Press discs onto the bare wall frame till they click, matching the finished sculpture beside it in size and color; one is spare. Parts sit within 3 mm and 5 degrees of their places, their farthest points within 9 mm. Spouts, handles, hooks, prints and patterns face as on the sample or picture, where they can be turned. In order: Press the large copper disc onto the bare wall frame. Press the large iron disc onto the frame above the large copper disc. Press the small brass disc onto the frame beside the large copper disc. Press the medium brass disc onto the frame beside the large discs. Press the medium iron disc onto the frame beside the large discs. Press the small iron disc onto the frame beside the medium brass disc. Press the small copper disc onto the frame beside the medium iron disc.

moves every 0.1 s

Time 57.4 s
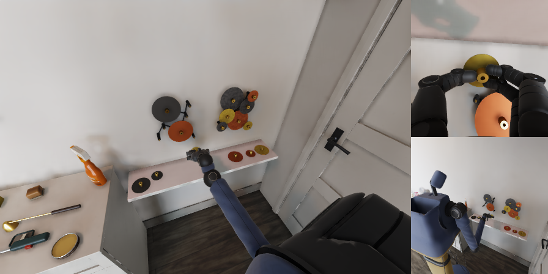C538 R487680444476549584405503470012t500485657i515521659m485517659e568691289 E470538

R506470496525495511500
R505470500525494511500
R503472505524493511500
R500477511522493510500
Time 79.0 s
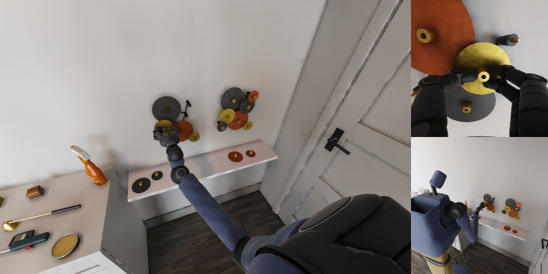C538 R440633446462501592408500462014t500484658i515524661m485518660e544689302 E470538

Rt500494500i500504499m500505499
Rt500490500i500507499m500509500
Ri500504499m500509500
Ri500499500m500505501
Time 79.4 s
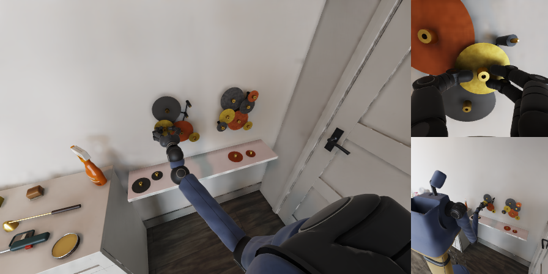C538 R440633446462501592408500462030t500475658i515530660m485525660e544689302 E470538

Ri500496500m500501500
Rt500499501
R500498497m500499500
hold
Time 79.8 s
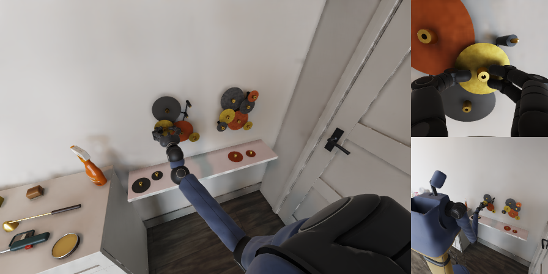C538 R440633446462501592408500462031t500473658i515526660m485527660e544689302 E470538

R500498497
R500498496
R501499492
R503500485498499499500
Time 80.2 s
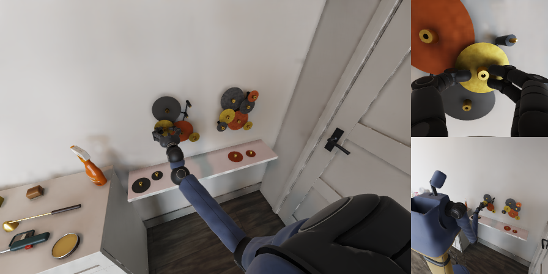C538 R441633445462501592408500462031t500473659i515526660m485526660e545689301 E470538

R502505474492496497500
R499512465485494496500
R490523465480492495500
R479532468477491494500
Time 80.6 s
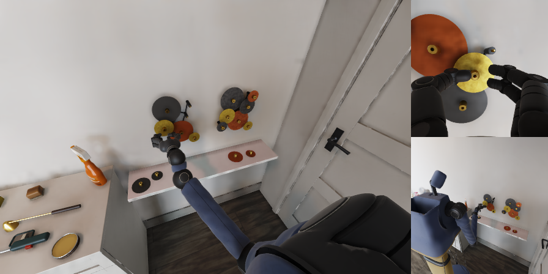C538 R440639433455520587411497455031t500473659i515526660m485526660e547691297 E470538

R472538473475491493500e476500499
R469540476474492493500e456499492
R468541477473494493500
R468541476473496493500
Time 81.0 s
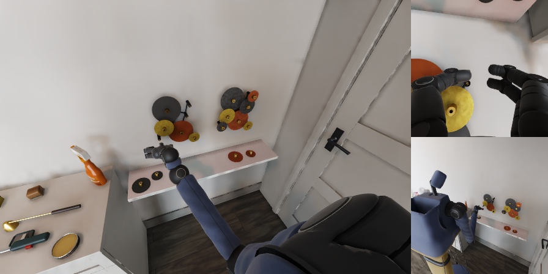C538 R428658422451553569415487449031t500473659i515526660m485526660e534690295 E470538

R467541476473498492500
R466540477474500490500
R467540478475501488500
R468540479475502487500
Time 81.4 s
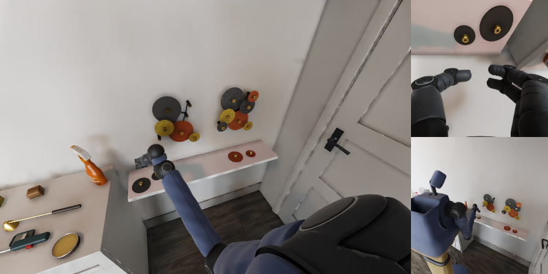C538 R415677413460581543413481455031t500473659i515526660m485526660e515686297 E470538

R468540479476503485500
R468540480478503483500
R473538484481502484500
R478535489483502485500
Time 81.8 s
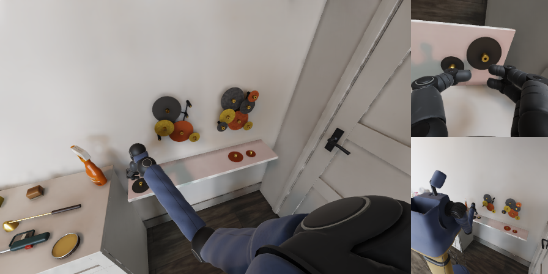C538 R403696405481597516407488464031t500473659i515526660m485526660e501678308 E470538

R484531495486501488500
R490524500490500491500
R495517501494500494500
R497509501497500497500
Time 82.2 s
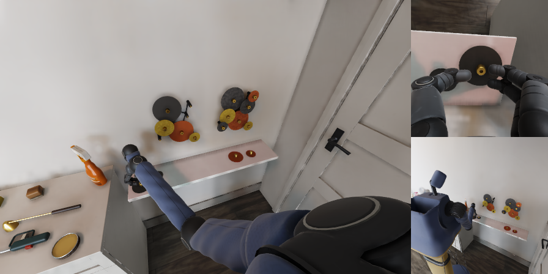C538 R399707404496600500406497466031t500473659i515526660m485526660e492670315 E470538

R499504499
R500499499500500500500
hold
hold
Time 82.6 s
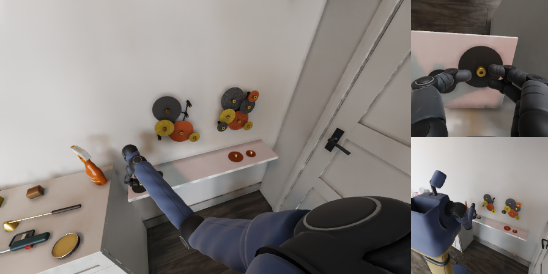C538 R398709404497600499406497466031t500473659i515526660m485526660e491670315 E470538

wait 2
R499499499
R498502500
R497506502
R496512502
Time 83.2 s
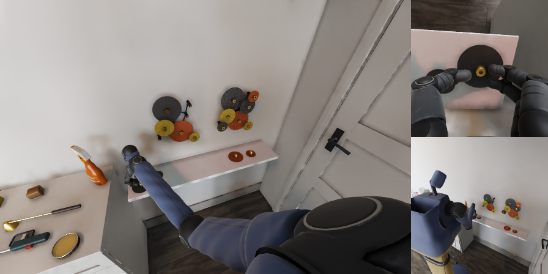C538 R398710405497600499406497466031t500473659i515526660m485526660e490669316 E470538

R497516501
R498516500
R500513499
R500508499
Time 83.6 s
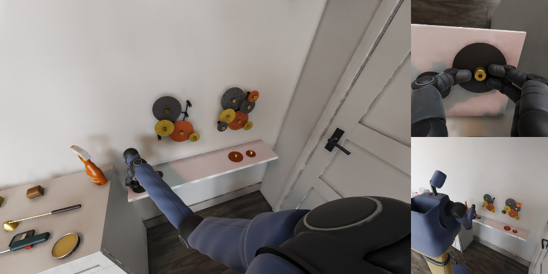C538 R397717406497600499406497466031t500473659i515526660m485526660e490669315 E470538

R500504499
R500501499
hold
Rt500499501
Rt500498501
Rt500502501i500496500m500496500
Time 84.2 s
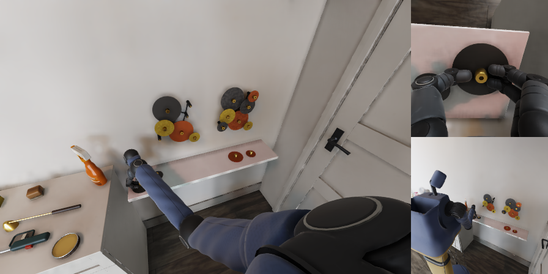C538 R397718406497600499406497466030t500474658i515526660m485526660e490670316 E470538

Rt500503501i500495500m500495500
hold
Rt500503501i500495500m500495500
Ri500499500m500495500
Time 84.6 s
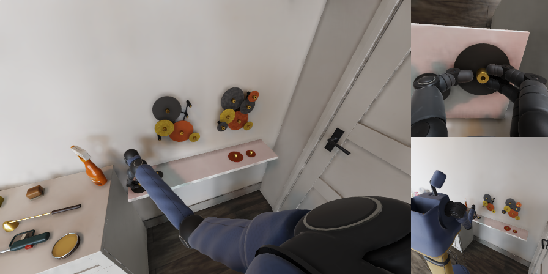C538 R397718406497600499406497466022t500477658i515522660m485521660e490670316 E470538

Rt500502501i500501500m500499500
Rt500503501i500501500m500501500
Rt500504501
hold
Rt500504500
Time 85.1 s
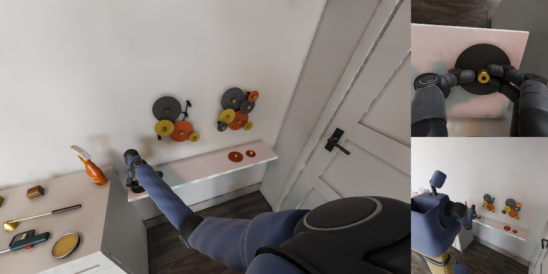C538 R397718406497600499406497466020t500480659i515524661m485522661e490670316 E470538

hold
Rt500503500
hold
hold
Rt500502501
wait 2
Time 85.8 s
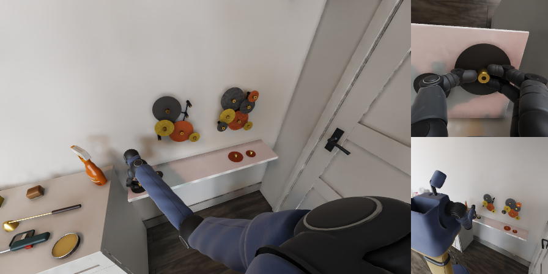C538 R397718406497600499406497466016t500485658i515524661m485523660e490670316 E470538

Rt500502500
hold
Rt500499499i500498499m500498499
Rt500502498i500494498m500495498
Rt500506495i500491496m500492496
R500499498t500508495m500492496
R501493498t500508496m500493497
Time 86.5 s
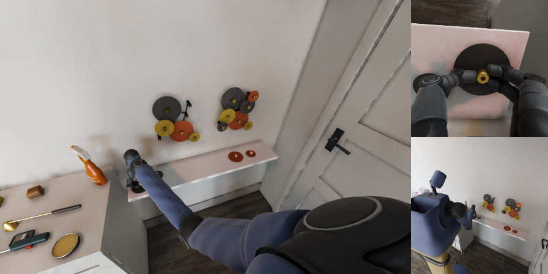C538 R397718406497600499406497466013t500485657i515521659m485520659e490670315 E470538

R503484498502500502500
R509470498507500505500
R517460500512500507500
R528453505515499510500
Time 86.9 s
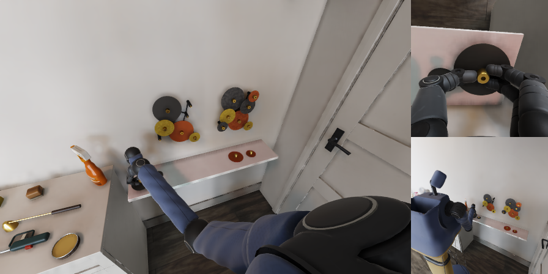C538 R401707405491599509406494466013t500485657i515521659m485521660e498674312 E470538

R537451510517499511500
R543452514518499511500
R544455515519498511500
R544456516519498510500
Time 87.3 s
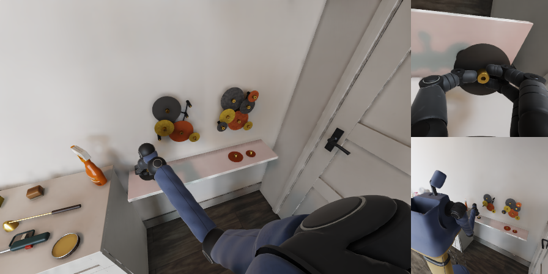C538 R417687412474591533409488461013t500485657i515521659m485521660e515683306 E470538

R544456516520499509500
R545455517520499509500
R545456516520500509500
R544456516521500508500e535509483
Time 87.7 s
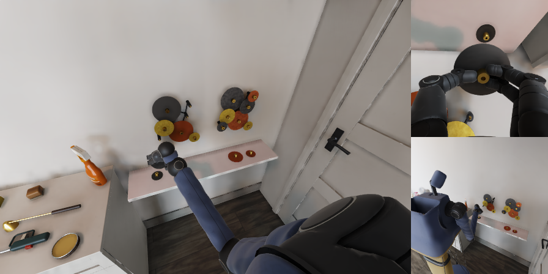C538 R435668419462574556411488456013t500485657i515521659m485521660e532689300 E470538

R544456517521500507500
R544457516521501507500
R544456517522502507500
R545456517522503506500
